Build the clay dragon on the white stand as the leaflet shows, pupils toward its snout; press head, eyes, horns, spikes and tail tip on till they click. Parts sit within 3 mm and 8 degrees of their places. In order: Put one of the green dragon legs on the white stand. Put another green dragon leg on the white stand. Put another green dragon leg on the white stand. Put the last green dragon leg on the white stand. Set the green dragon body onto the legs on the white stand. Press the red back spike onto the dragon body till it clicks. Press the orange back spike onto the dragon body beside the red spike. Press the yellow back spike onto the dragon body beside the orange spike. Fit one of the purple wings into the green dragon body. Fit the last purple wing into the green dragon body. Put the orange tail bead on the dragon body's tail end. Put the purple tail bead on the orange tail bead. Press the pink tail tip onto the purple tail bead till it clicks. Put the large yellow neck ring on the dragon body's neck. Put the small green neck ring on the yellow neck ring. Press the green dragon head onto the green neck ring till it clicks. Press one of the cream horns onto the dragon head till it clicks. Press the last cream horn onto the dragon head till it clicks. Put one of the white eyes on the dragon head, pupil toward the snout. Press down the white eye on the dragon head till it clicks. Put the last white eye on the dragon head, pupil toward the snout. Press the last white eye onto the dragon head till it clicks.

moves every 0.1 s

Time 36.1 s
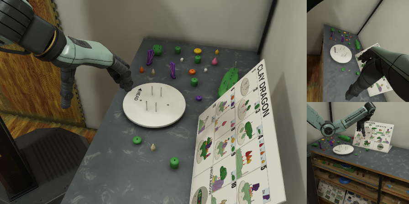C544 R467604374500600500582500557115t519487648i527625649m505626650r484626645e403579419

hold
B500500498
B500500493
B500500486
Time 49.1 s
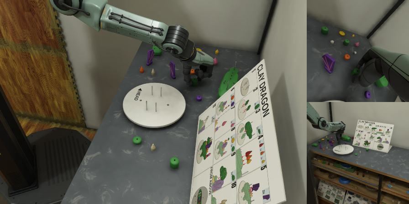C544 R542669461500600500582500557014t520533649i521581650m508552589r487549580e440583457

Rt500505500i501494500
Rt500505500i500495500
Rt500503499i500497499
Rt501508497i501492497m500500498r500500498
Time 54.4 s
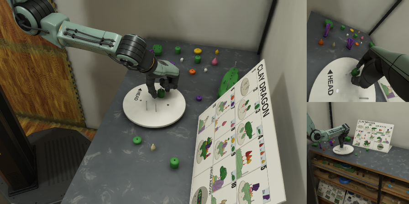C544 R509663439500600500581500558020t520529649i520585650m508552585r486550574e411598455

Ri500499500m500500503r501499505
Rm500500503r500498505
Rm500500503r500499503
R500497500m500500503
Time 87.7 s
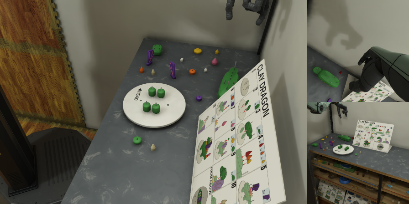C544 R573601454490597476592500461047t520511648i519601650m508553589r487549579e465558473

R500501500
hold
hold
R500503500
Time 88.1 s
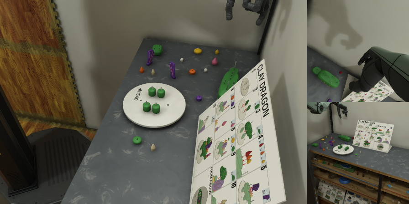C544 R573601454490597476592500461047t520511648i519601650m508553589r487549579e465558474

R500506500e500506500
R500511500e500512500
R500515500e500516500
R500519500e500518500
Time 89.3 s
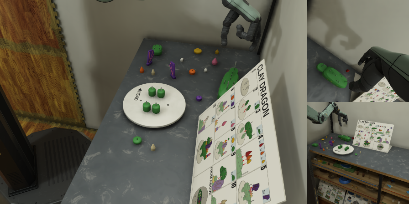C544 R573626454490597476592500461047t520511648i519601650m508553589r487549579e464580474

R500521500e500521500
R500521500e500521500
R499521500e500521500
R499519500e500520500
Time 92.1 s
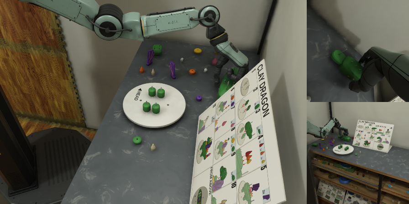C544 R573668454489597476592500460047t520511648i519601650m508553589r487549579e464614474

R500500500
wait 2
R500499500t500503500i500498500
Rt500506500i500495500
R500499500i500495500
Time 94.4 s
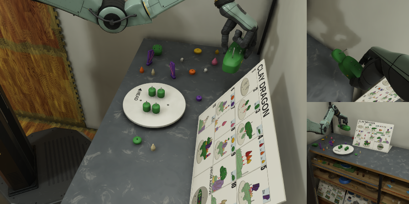C544 R571629452490597476592499460032t523521649i519591650m508554576r487550568e468607473

R480471474500492501500i507459487r499501499
R476486468500485501500
R473498463500480501500
R471504459500478500500
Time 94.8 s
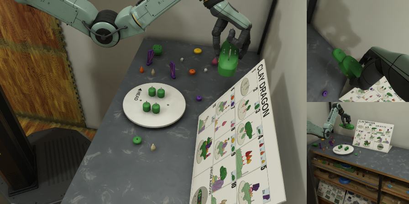C544 R561624437496596474599499484032t524522649i519591650m508554576r486551568e463615463

R468510458501478501500t501541487
R468513458501480501500
R469514458500481501500
R469515458500481501500
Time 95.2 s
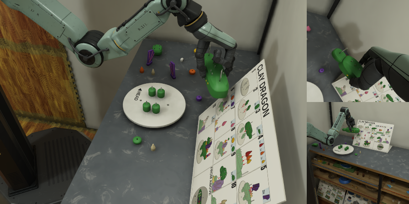C544 R547630419504596473599500515032t523522649i519591650m508554576r486551568e453625449

R469515458501482501500
R469516458501482501500t500541487
R470515458500482500500
R469515458500482500500
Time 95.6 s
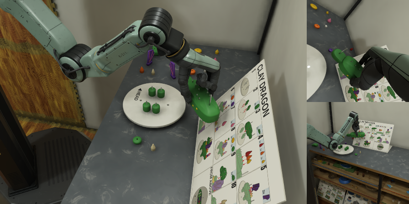C544 R534637401511596476591500542032t522522649i519591650m508554576r486551568e443629435

R469514459501482501500
R470514459501482501500
R470514459500480500500
R470515459500476500500
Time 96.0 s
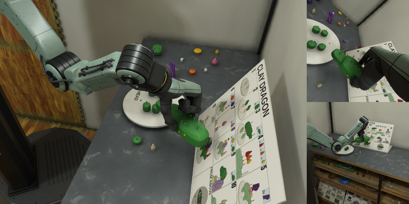C544 R520644383518596480573500568032t522522649i519591650m508554576r486551568e435628423

R471517460500475501500
R473519462500476501500t500541487i507458486
R475523466500481501500
R477528469500489500500
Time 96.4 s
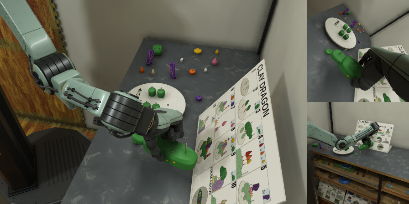C544 R509654367523597488548500588032t520522649i519591650m508554576r486551568e432620410

R482529478500495500500
R490525488499497501500
R496515496499498501500
R499505499499499500500
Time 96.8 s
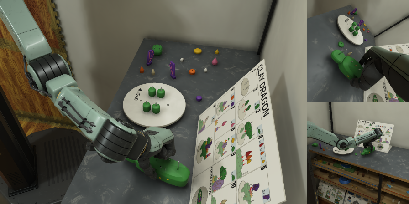C544 R505664363523597489544500590032t520522649i519591650m508554576r486551568e430618406

hold
hold
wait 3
R500498501
hold
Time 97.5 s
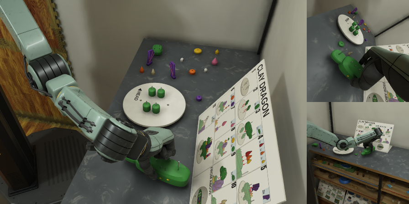C544 R505664363523597488544501590032t520522649i519591650m508554576r486551568e430618406

hold
R500499501
R500502500501499500500
R500505499501498500500
R500505499
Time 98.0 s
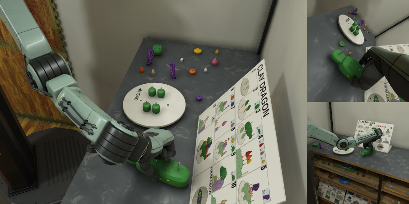C544 R505666363523597490542500591032t520522649i519591650m508554576r486551568e430617406

R500503499
R499501500t500541487
hold
hold
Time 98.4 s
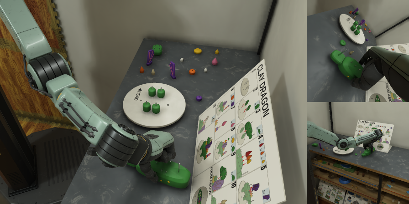C544 R505667362523597490542500591032t518522648i519591650m508554576r486551568e430617405

hold
R500500500t502522496i504478496
Rt501500500i500499500
Rt501500500i500501500
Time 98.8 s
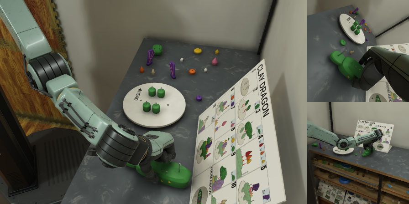C544 R505667362523597490542500591034t517520649i519592650m508554576r486551568e430617405

Rt501500500
Ri500501500
Rt500500499
Rt500496500i500504500m500500501r500500501
Rt501491500i500508500m500499506r500498505
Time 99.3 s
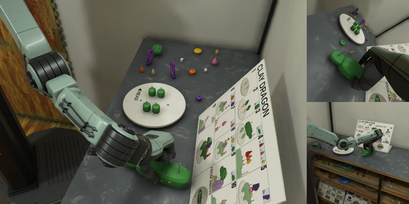C544 R505667362524597489542500591038t518518648i519595650m508554576r486551568e430617405

Rt501490500i500510500m500498509r500499506
Rt501495500i500505500m500498509r501499507
Rt501499500i501500500m500500507r501499506
Rr500499505
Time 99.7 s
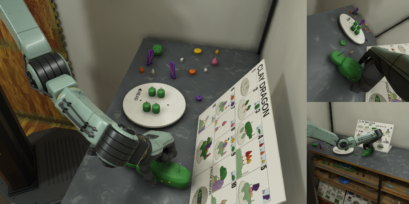C544 R505667362523597489542500591049t519510648i519603650m508552587r487549576e430617405

Rt500501500m500501502r500499503
Ri500499500m500500501
Rr500500501
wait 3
R500493501500502500500
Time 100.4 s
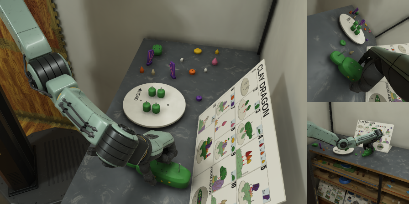C544 R505667362523597489542500591048t519510648i520601650m508552589r486549580e430617405

R500480501500505500500
R500468501500510500500
R500459500500516500500
R500464501500523500500
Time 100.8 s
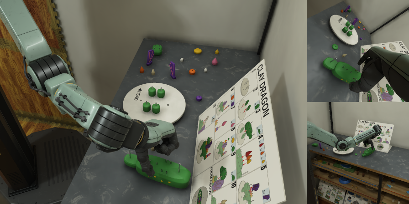C544 R505654362521597486556500583048t519510648i520601650m508552589r486549580e429620407

R501481501500530500500
R502495502500535500500
R502498502500537500500
R502498502500537500500
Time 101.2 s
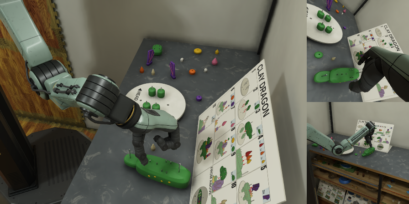C544 R505649362511597477589500545048t519510648i520601650m508552589r486549580e425631416

R502498502500537500500
R502498501499537500500
R502498500499537500500
R502498501499537500500
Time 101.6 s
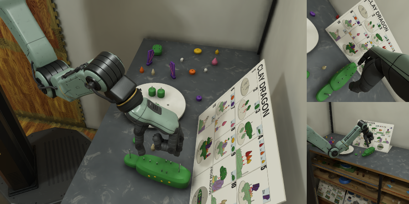C544 R505647362497597475599500489047t519510648i520601650m508552589r486549580e425637426

R502498501499536500500
R502498500499536501500
R502498499499537501500
R502498499499537501500
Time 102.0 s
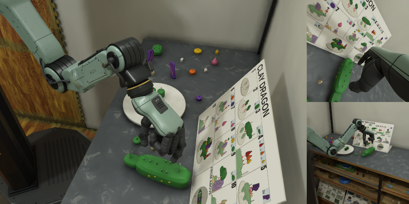C544 R505646363484597481578500437047t519510648i520601650m508552589r486549580e431637432

R502498500499537501500
R502497500499537501500
R501498499499537501500
R501498499500537501500
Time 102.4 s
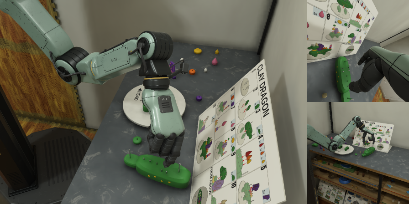C544 R505646363477597492531500405047t519510648i520601650m508552589r486549580e441630433

R501497499500537502500
R500503499500534502500
R500514499500530501500
R500522499500527501500
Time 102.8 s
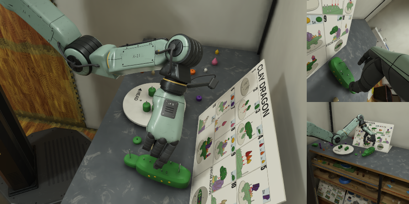C544 R505648363475597506480501402047t519510648i520601650m508552589r486549580e451618430

R500524499499521501500
R499522500499515500500
R499513501500508500500
R500504500
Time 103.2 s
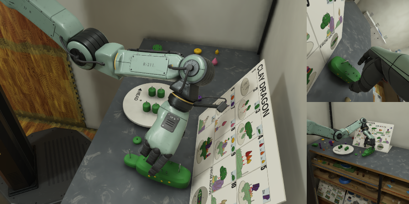C544 R505657363476596511456500410047t519510648i520601650m508552589r486549580e454611428

R500500500500500499500
R500500500
hold
R501501499500499500500
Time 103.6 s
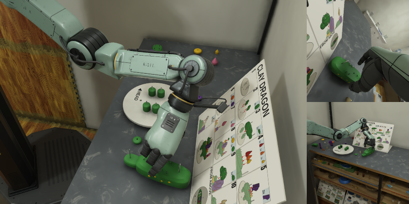C544 R505657363477597512456500410047t519510648i520601650m508552589r486549580e454611428

R501504499500497500500
R501507499500497500500
R501510500500498500500
R501513500
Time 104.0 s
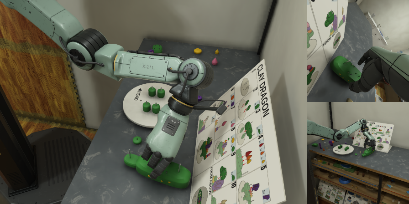C544 R506660362476597511459500409047t519510648i520601650m508552589r486549580e454612428

R500515500
R500513500
R500511500
R500507500
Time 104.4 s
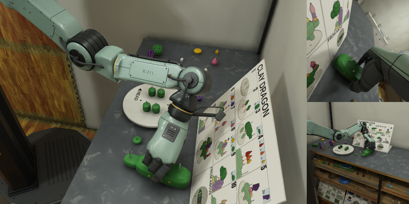C544 R506666362476597511460500409047t519510648i520601650m508552589r486549580e454613428

R500505500
hold
hold
hold
hold
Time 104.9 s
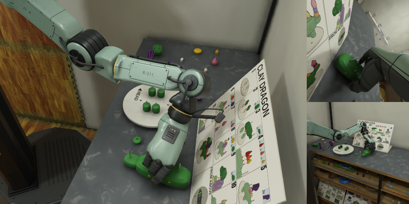C544 R506667362476597511460500409047t519510648i520601650m508552589r486549580e454613428

R499500501t500504500i500497500
Rt500506500i500495500
Rt500506500i500495500
Rt500505500i500495500
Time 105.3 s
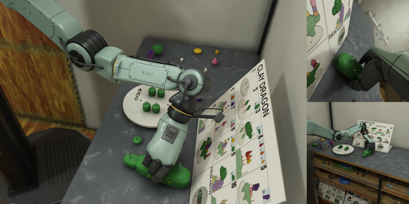C544 R506667362476597511460500409039t519516648i520596650m508552589r486549580e453613429

Rt500504500i500495500
Rt500504500i500495500
Rt500504500i499500500
Rt500499500i500501500
Rt501513499i502485498m500500499r500500499
Rt502529494i504468493m500500496r500500496
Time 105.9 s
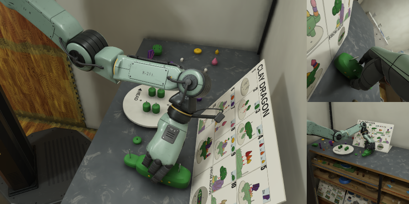C544 R506667362476597511460500409033t519520648i520593650m508552589r486549579e453613428

Rt504540488i506458487
Rt504540488m500500496r500500496
Rt504541488i507458487m500500496r500500497
Rm500500496r500500497
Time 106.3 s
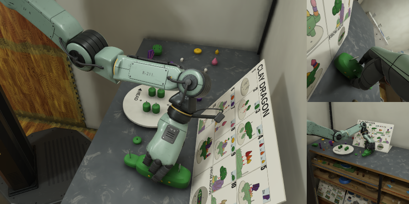C544 R506667362476597511460500408031t519522649i520592650m508552583r486549574e453613428

Rt504541487m500500496r500501497
hold
Rm500500496r500501497
hold
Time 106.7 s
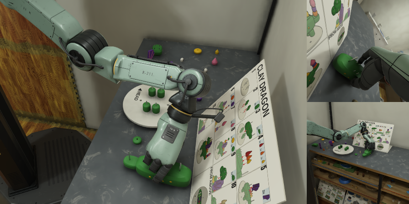C544 R506667362476597510459500409031t519522649i524592650m508553579r486550571e453613429

Rt506541487i502458486m500501497r500501497
hold
R500499500500499500500
R500495500
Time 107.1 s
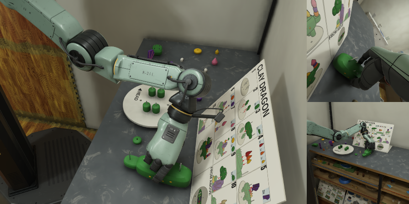C544 R506667362476597510460500408031t519522649i523592650m508553576r486551568e453614429

R500487501500498500500
R500475502500496499500
R499468511500495500500
R498467524500494500500
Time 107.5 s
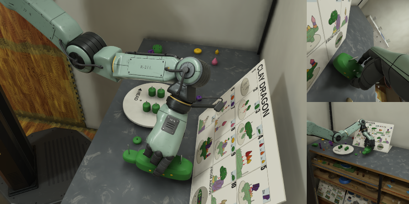C544 R506658364476597509465500406031t520522649i523592650m508554576r486551568e452616430

R498473532500491500500t506541487m500501500r500501499
R498483529500483501500
R498490525501476501500
R497493527501473501500
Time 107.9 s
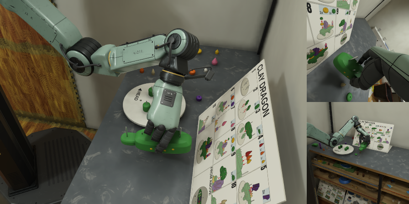C544 R505650377475597503490500401032t522522649i523592650m508554576r486552567e447627439

R497493532500471500500
R497494537500470500500
R497495544500469500500
R496496550501467500500
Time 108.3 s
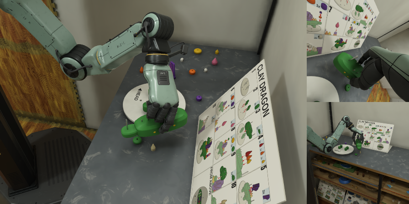C544 R504648393476597490536499407032t522522649i523592650m508554576r486552567e437640450

R495497550501466501500
R496497545500465501500
R496498539501465500500
R496499535502467500500
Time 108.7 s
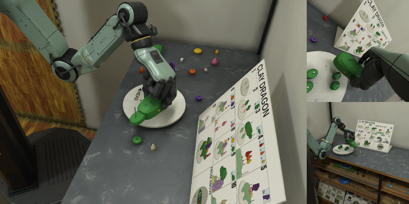C544 R503647412484596479579499438032t522522649i523592650m508554576r486552567e425648458

R496500536501472500500
R497502536501478500500
R498505529501484500500
R499506519501489500500
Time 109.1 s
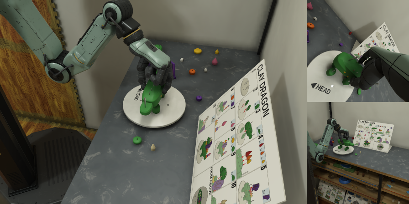C544 R502648427493596474595499470032t522522649i523592650m508554576r486552567e417652461

R499504509502495500500
hold
R500499500501500500500
hold
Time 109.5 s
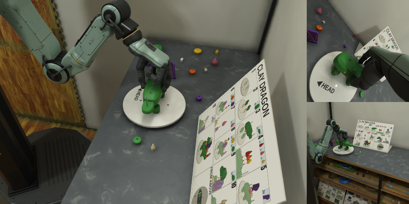C544 R502649429494597475597500475032t522522649i523592650m508554576r486552567e416653462

R500499500
R499499498
R498499497500499501500
R499500499
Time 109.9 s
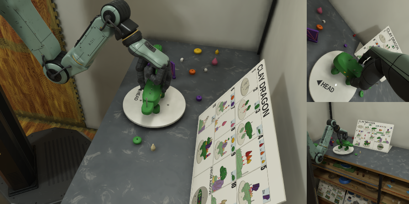C544 R501649428493597475597501476032t522522649i523592650m508554576r486552567e416653461

R500501500500500500500
R500502501
R499504500
R499508500
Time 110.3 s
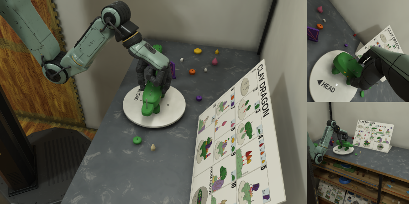C544 R501651428493597475597500475032t522522649i523591650m508554576r486552567e415653462

R499509500
R500506501
R500503501
hold
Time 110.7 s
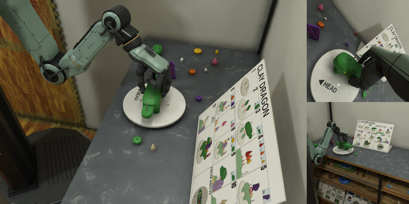C544 R501654429493597475597500475032t522522649i522592650m508554576r486552567e413654462

R500499500
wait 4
R499500500
hold
hold
R500501499t504537489i503461488
Rt502517497i500482497
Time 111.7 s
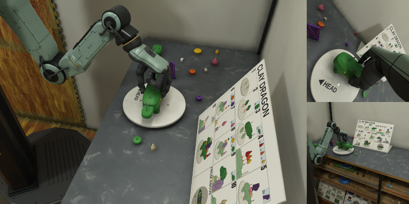C544 R501654429493597475597500476032t522522649i522592650m508554576r486552567e413654462

R500500500t500499500i501500500
Ri501501500
hold
Rt500501500i501500500
Rt500499500i500501500
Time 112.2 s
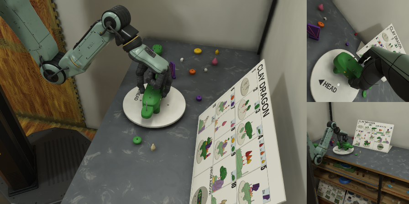C544 R501654429493597475597500475036t522519649i523594650m508554576r486552567e413654462

Rt500495500i500505500m500499502r500499502
Rt498489500i498510500m500499506r500498506
Rt498492500i498508500m500500507r500499506
Rt498497500i498502500m500500507r500499507
